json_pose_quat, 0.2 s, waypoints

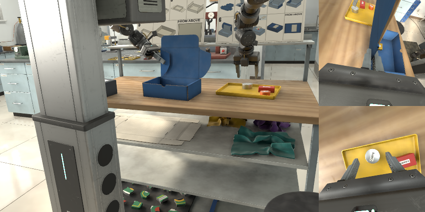R 720 -288 72, 39 0 -92, 0 -100 0, 74. L 595 108 149, -6 -82 -56, -100 4 5, 6. Base. Camera -595 -582 331, 81 50 -29, 51 -86 -5
{"right": {"position": [0.720, -0.288, 0.072], "rotation": [0.002, -0.980, -0.002, -0.197], "gripper": 0.074}, "left": {"position": [0.595, 0.108, 0.149], "rotation": [0.350, 0.621, -0.630, 0.308], "gripper": 0.006}, "base": [0.000, 0.000, 0.000]}

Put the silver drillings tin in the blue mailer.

{"right": {"position": [0.723, -0.287, 0.068], "rotation": [0.001, -0.980, -0.001, -0.200]}, "left": {"rotation": [0.349, 0.620, -0.631, 0.309], "gripper": 0.000}}
